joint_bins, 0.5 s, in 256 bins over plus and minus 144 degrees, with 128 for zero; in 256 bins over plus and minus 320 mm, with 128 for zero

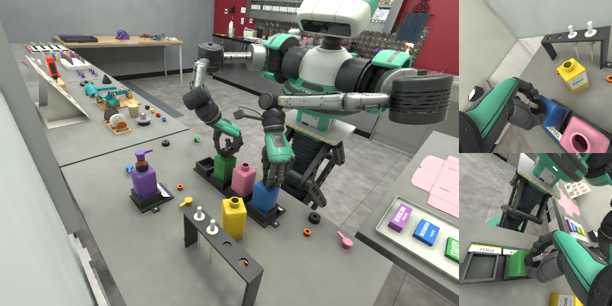R joints 96 31 -100 81 128 -91 -106, 432 -82 152, 0 0 -100, -90 44 0, 30, tips 15 24 125, 24 68 125, 6 69 126, -10 41 66, -21 39 59. L joints 106 28 -109 114 71 -104 145, 434 109 150, 0 1 -100, -49 -87 -1, 30, tips 15 -24 125, 24 -68 125, 6 -68 127, -10 -40 66, -21 -39 59. Torso joints 271. Base. Camera 901 392 561, -61 -59 -53, -73 68 8

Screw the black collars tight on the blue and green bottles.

130 140 127 141 127 149 156 33 129 136 125 127 125 127 128 125 126 128 128 127 128 128 127 133 138 123 140 115 145 102 32 129 121 125 127 130 127 128 130 126 128 128 127 128 128 127 127 128 128 128
